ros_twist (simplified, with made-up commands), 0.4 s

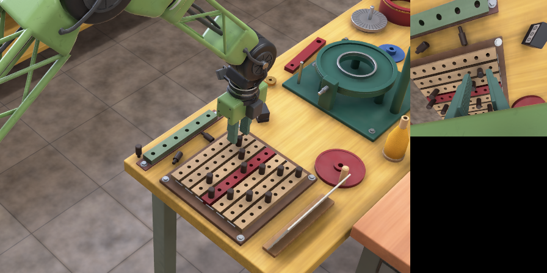R 931 -118 51, 0 1 -100, 100 0 0, 30. Camera 75 -783 1134, 53 47 -71, 69 -72 4

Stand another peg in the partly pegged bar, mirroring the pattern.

twist: {linear: {x: -0.106, y: 0.091, z: 0.040}, angular: {x: 0.00, y: 0.00, z: 0.00}}
gripper: {position: 0.030}
